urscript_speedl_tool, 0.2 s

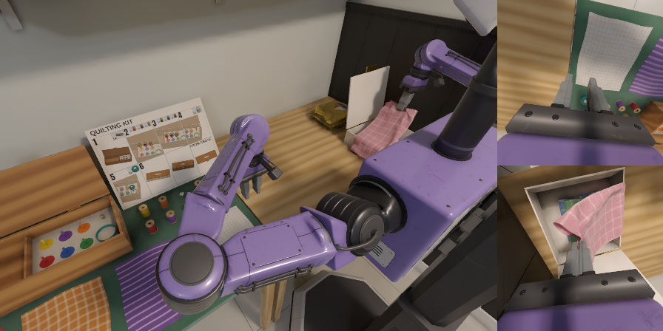R 628 516 926, -15 98 -8, -86 -17 -49, 2. L -4 537 484, 0 100 0, -84 0 -54, 29. Base. Camera 717, -1 67 74, 100 2 0

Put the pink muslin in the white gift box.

speedl(in_tool([-0.002, -0.015, 0.003, 0.04, -0.01, 0.00]), a=5) # right
rq_move(246) # right
speedl(in_tool([0.000, 0.000, 0.000, 0.00, 0.00, 0.00]), a=5) # left
rq_move(178) # left
set_base([0.000, 0.000, 0.00])
